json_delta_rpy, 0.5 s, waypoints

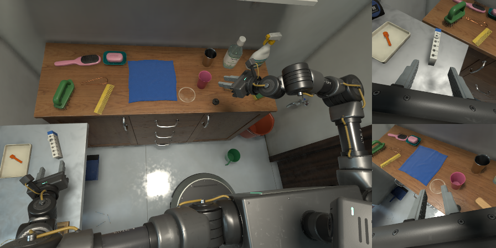R 575 89 270, 53 51 -68, 70 -71 1, 29. L 292 779 101, 74 23 -63, 30 -95 0, 60. Camera 163 394 952, 32 -17 -93, -9 -98 15

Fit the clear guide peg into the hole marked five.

{"done": true}
